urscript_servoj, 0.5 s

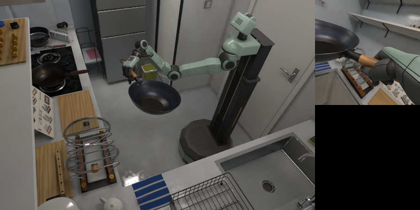R joints 15 66 73 54 -96 -20, 811 23 1217, 15 46 -88, 74 54 41, 0, tips 48 79 125, 25 74 153, 7 34 106, -13 41 78. Torso joints 544. Base. Camera 1004 1144 2198, -23 -65 -73, -96 27 6
servoj([0.2561, 1.1552, 1.2814, 0.9498, -1.6779, -0.3447])
rq_move(255)
set_thumb([0.048, 0.079, 0.125])
set_index([0.025, 0.074, 0.153])
set_middle([0.007, 0.034, 0.106])
set_ring([-0.013, 0.041, 0.078])
set_torso([0.544])
set_base([0.000, 0.000, 0.0000])

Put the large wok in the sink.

servoj([0.2689, 1.1467, 1.2691, 1.0147, -1.6526, -0.2935])
set_thumb([0.056, 0.101, 0.099])
set_index([0.025, 0.070, 0.151])
set_ring([-0.013, 0.042, 0.074])
set_base([0.036, 0.002, 0.1294])
